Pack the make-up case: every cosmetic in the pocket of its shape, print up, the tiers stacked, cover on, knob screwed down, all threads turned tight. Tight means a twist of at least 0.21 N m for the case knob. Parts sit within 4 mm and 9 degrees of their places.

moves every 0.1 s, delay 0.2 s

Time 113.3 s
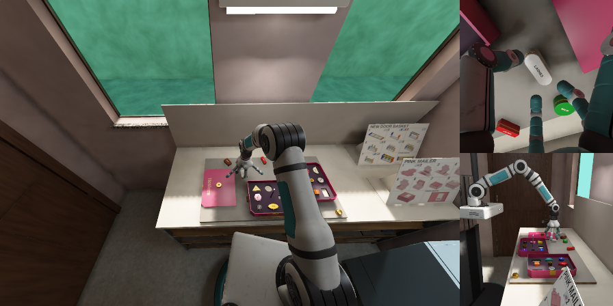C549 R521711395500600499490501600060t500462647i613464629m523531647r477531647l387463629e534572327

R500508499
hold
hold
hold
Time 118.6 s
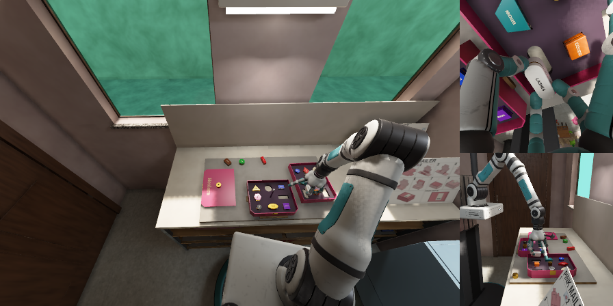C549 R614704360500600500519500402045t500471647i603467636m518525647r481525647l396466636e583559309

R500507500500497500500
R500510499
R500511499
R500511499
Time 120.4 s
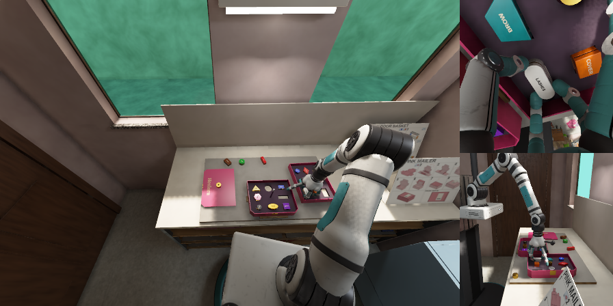C549 R615714361500600500523500403046t500471647i603467636m518525647r481526647l396466636e586566313

R500497499t500498500m501501500
R499489499t500498500m501502500r499502500
R498479502500498500500t500498500
R491472510500492500500t500498500i504499497m500501500r500501500l496499497
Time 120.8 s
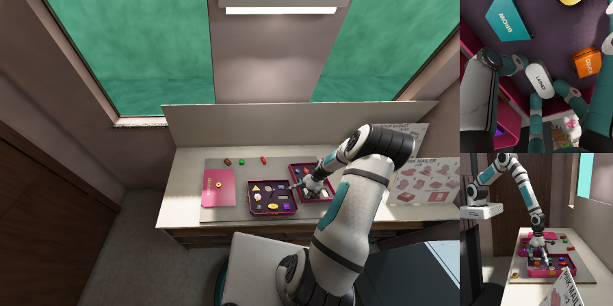C549 R615713360500600500522500403049t500469647i603467636m519526647r480527647l396466636e586566313

R482472520500486500500i506498496r501499500l494498495
R473482532500478500500i508497494l493498494
R466494541500471501500l494498495
R462500545500468501500i503499497
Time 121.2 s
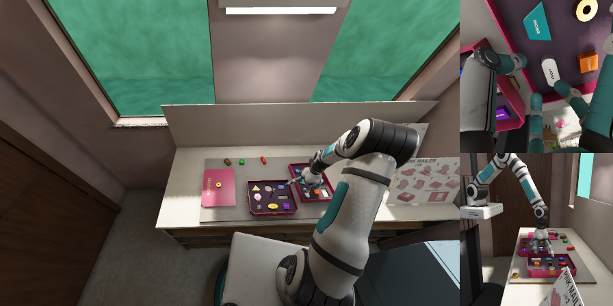C549 R607702370500600500543500410051t500467647i609465633m520527647r480527647l391465633e579560313

R461499547501467500500i502499498
R461498547501467500500
R461499546500468501500
R461500546500468501500
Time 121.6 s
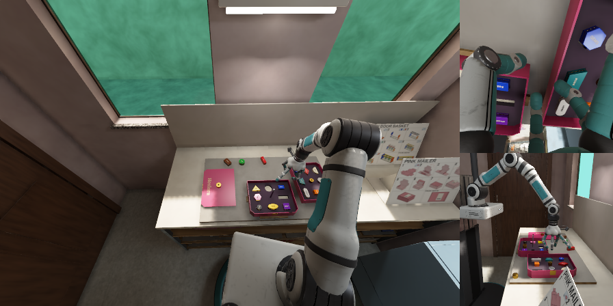C549 R590702391500600500581500442051t500467647i612463629m520527647r480527647l388463629e569567322

R462499547501468500500
R462499547501467500500
R462499545501468501500
R466499541501471501500
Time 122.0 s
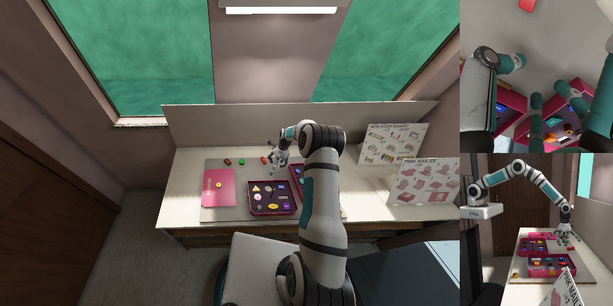C549 R575702410500600499598500482051t500467647i613463629m520527647r480527647l388463629e563576328

R472499535501475500500
R481499522501484500500
R491498511501492501500
R498498504501497501500
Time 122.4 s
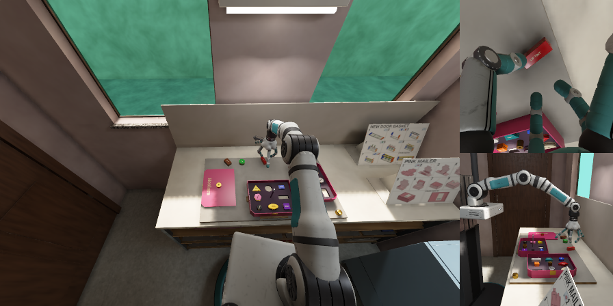C549 R561702427500600499597500524051t500467647i613463629m520527647r480527647l388463629e555591335

hold
hold
hold
hold
hold
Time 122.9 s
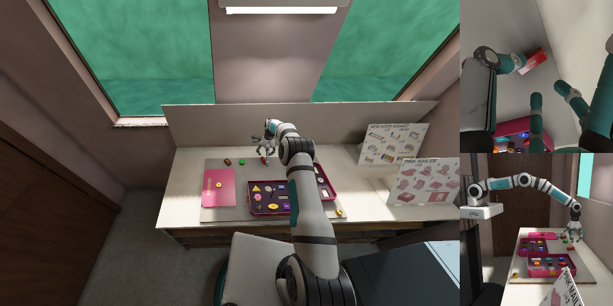C549 R560702429500600500596500528051t500467647i613463629m520527647r480527647l388463629e554595337

R502498498
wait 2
R501499499
hold
Rt500502500m499498500r502498500
R501501498t500505500m497495500r504495500
R502504498t500505500
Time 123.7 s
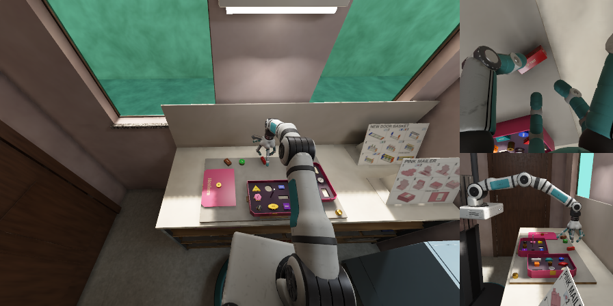C549 R560702429500600500596500528051t500467647i613463629m520527647r481527647l388463629e554595336

R502509498t500505500m497495500r504495500
R501513498t500501499m499499499r501498499
R501517498t500503499i497501503m498497499r502497499l503501502
R501520498t500502500i500501500m499499500r501499500l499500500
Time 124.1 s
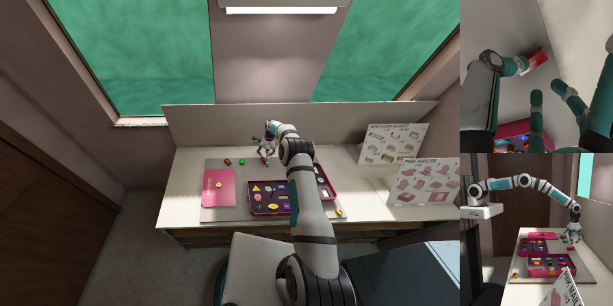C549 R560705428500600500596500528039t500472647i613463629m517522647r485522647l388463629e554596337

R501519499t500501500m499499500r501499500
R500517499t500501499i498501502m499499499r502498499l501500501
R500512499t500501500i501499499m499499500r500499500l499500499
R501507499t500502500i500499500m499499500r501498499l500500501
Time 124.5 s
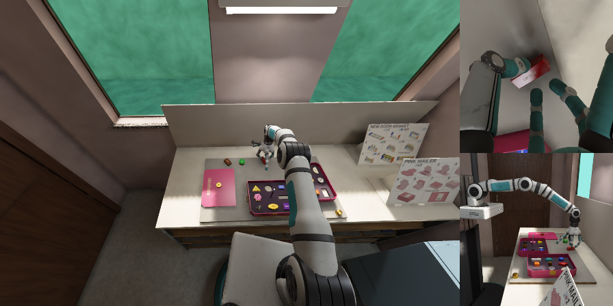C549 R560715428500600500596501528035t500474646i612464630m515521646r486520647l388464630e554604338

R501503498t500502500i497501502m499499500l503501502
Ri495502504l504501504
Rt500500501i502500499m500500501r499501501l499499499
Rt500499501
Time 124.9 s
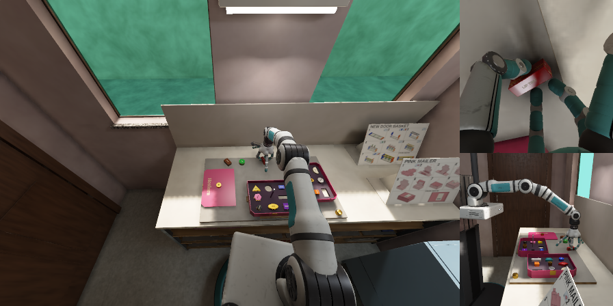C549 R560717428500600500596500528032t500476646i609465632m514520646r487518646l390464632e554605338

Rt500500501m500500501r500500501l497499497
R501499499t500504500m497496500r503496500
Rt500505500m496495500
R500500499t500505500r504495500
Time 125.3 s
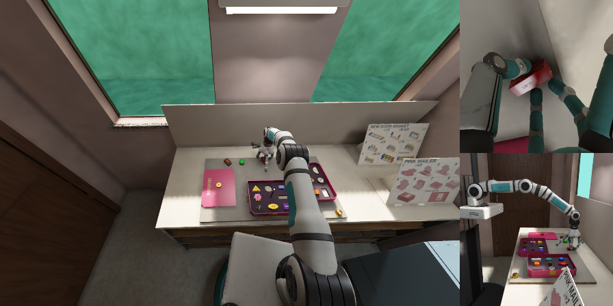C549 R560717428500600500596500528033t500476647i613464629m515520647r486519647l388463630e555605338

Rt500505500m496495500r503496500
Rt500505500m496495500r503496500
Rt500501499m496495499r500500499
Rt500503498i499500501m498497498r502497498l501500501
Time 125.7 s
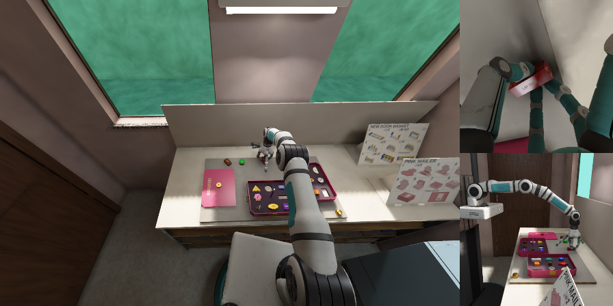C549 R560717428500600500596500528021t500481647i613464629m511515648r489515647l387463629e554606338

R501497498t500504497i496501503r502496497l504502504
R501487497i495501504r502497499l505502505
R502476495500498500500t500504498i496501504l506502505
R504465485500493500500i495502504l504501503
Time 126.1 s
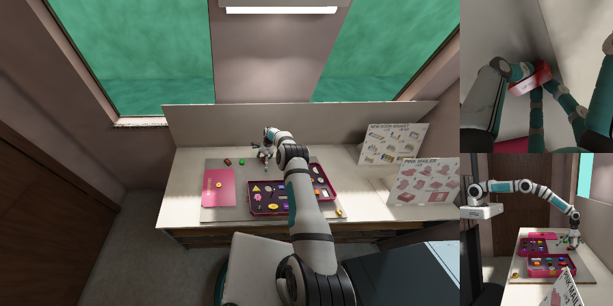C549 R560717428500600500596500528019t500481647i611464631m510514647r490514647l389464631e554605338

R506459474500487499500
R509467463500482499500i497501502r501497499l502501502
R511483453499477499500i498500501l502501502
R512493446499473499500
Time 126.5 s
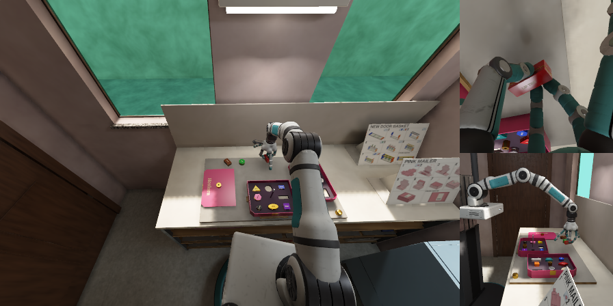C549 R563701418501600500589499545020t500481647i605466636m510514647r490514647l394465635e555582332

R513497441499470499500i499500501m500497498l500500499
R515499437499469498500
R515499435499468498500l500500499
R514499435498468499500
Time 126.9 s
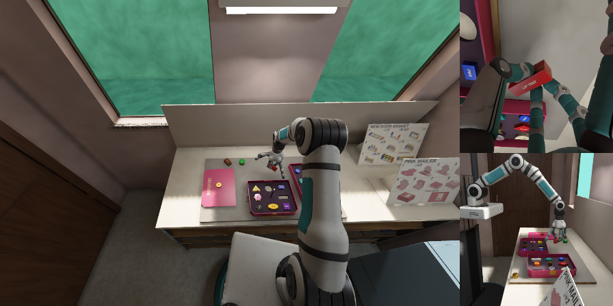C549 R567699396502600501566498575020t500481647i604466636m510514647r490514647l396466636e557567324

R514500435497468498500
R514500439498470498500m499497499r500497498l501500501
R512500448498475499500
R509501461498481499500
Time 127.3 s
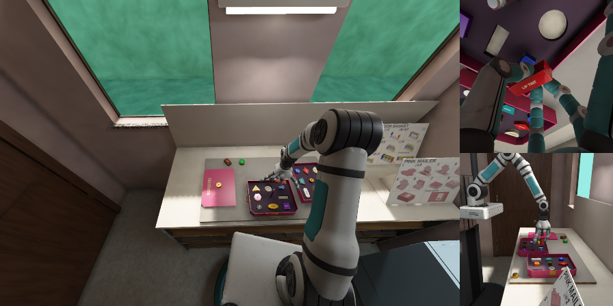C549 R573699368505600501522498598020t500481647i604466637m510514647r490514647l396466636e559553313

R505506478498489499500
R502509491499496500500
R501509498
R500505499
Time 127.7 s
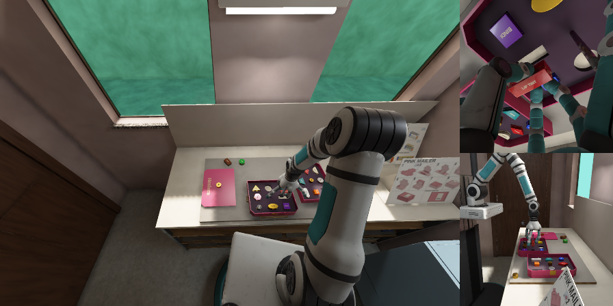C549 R576702354506600500498500600020t500481647i604466637m510514647r490514646l397466637e562549307

R500502499
hold
hold
R501503499
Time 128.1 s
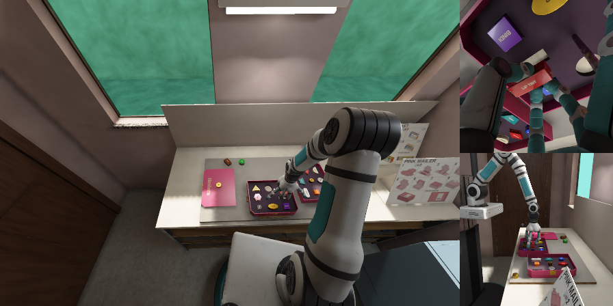C549 R576703354506600500498500600020t500481647i604466637m510514647r490514646l397466637e562550308

R501507499500499500500
R502511500
R501513500500499500500
R501513499
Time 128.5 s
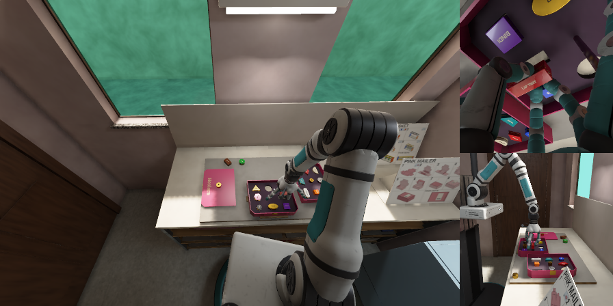C549 R577706354506600500497500600020t500481647i604466637m510514647r490514646l397466637e563551310

R501511499
R500508499
R500507499
R500505499
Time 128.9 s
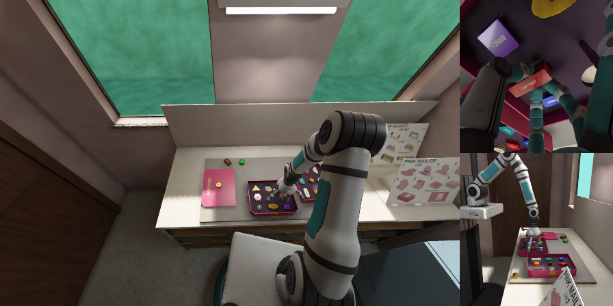C549 R577712354506600500496500600020t500481647i604466637m510514647r490514646l397466637e564555314

R501503499
hold
hold
hold
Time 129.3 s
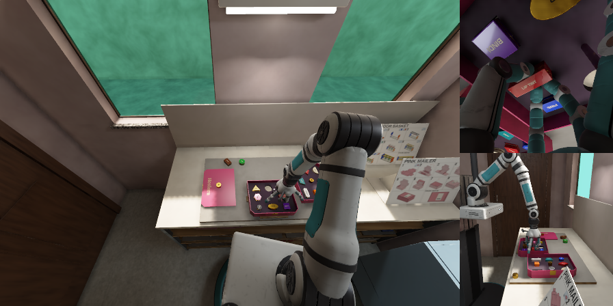C549 R577714354506600500496501600020t500481647i604466637m510514647r490514646l397466637e564557315

Rt500502499m500498500r500499500
Rt500501500m500499500r500499500
Rt500499500m500501500r500501500
Rm501501500r499501500
Rt500499500
Rm501501500
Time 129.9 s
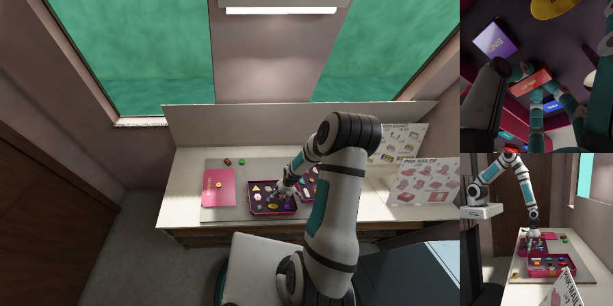C549 R577714354506600500496500600021t500480647i604466637m510515647r490514647l397466637e564557315

Rt500499500
hold
Ri503499498r499501500l497499498
Rt500501500i506498495l494498496
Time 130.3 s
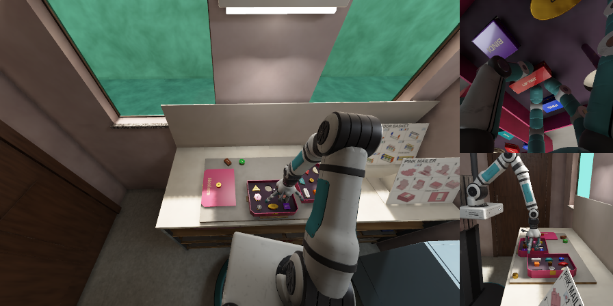C549 R577714354506600500496500600024t500479647i604466637m511516647r489515647l397466637e564557315

Ri507498494l493498495
Rl494498495
Ri504499496
hold
Rl498500498
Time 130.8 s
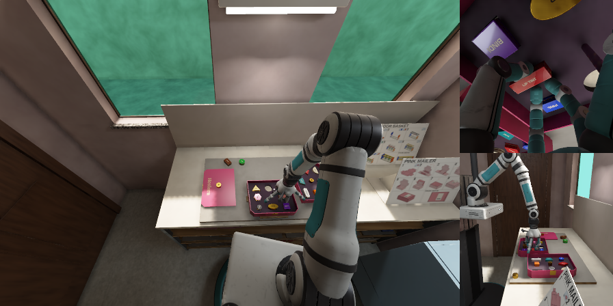C549 R577714354506600500496500600024t500480647i610464631m511516647r488516647l389464631e564557315

R500500499i501500499
Rl498499498
R500499499l497499497
Rl497499497
Rl499500499
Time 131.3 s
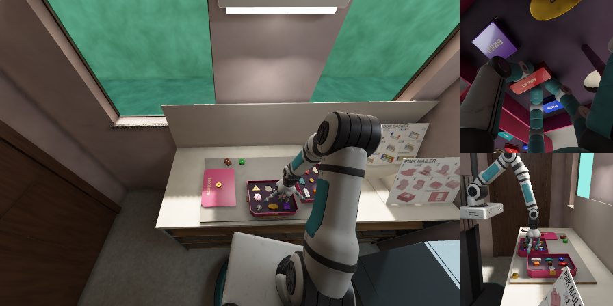C549 R577714354506600500496500600024t500480647i612464629m511516647r488516647l389464631e564557315

R500497499t500499500m501501500l499499499
R500487499t500496500m503504500r498503500
R500475499t500492500m505506500r496506500l498499498
R499462501500501500500t500490500m506509500r494509500l499500499
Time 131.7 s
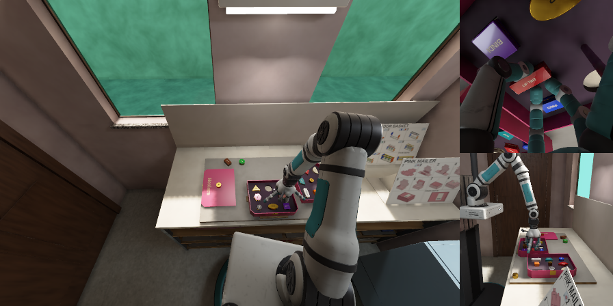C549 R577713354506600500496500600024t500480647i612464629m511516647r488516647l388464630e564557315

R495457507501503500500t500489500m507509500r493510500
R484469519501509500500
R473486532500516501500r497504500
R464496544500522502500
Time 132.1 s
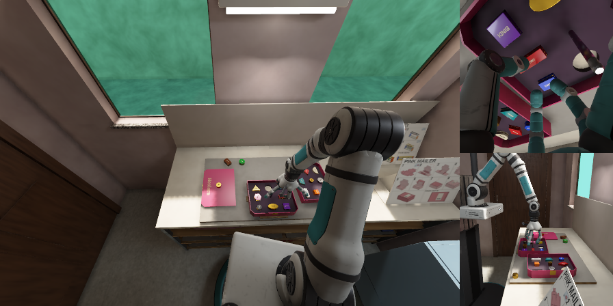C549 R575697357506600501500499600046t500468647i612464629m518525647r482525647l387463629e559547306

R459499550501525502500
R457500551502525501500
R457499551502525501500
R457499551501526502500
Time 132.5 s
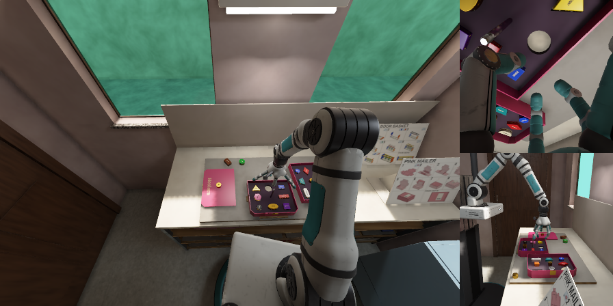C549 R558695377504600499534499594052t500466647i612464629m520528647r480528647l387463629e551554314

R457499551501526502500
R457500551502526502500
R458501550502525502500
R461507547501524502500
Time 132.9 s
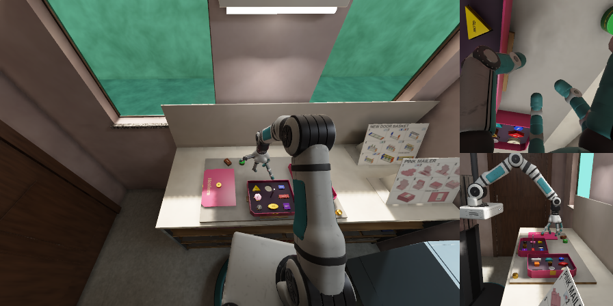C549 R539695400503600499568499574052t500466647i612464629m520528647r480528647l387463629e542568325

R466514542501521502500
R477514528501514501500
R489509514501507501500
R497503505501503501500
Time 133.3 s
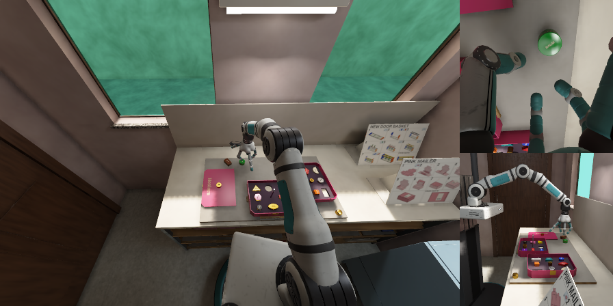C549 R522700420501600499588500547052t500466647i612464629m520528647r480528647l387463629e535587333

hold
R501500499501500500500
hold
R501500498
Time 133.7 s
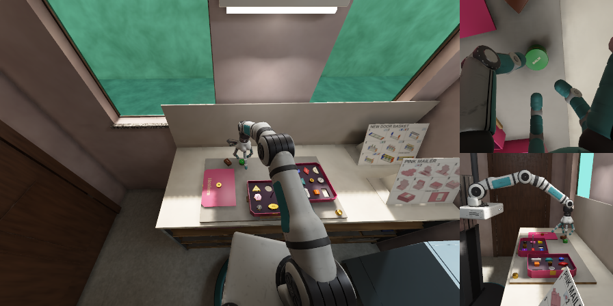C549 R520702422500600499590500543052t500466647i612464629m520528647r480528647l387463629e535590334

R502505498
R502512499
R502519499
R502522499
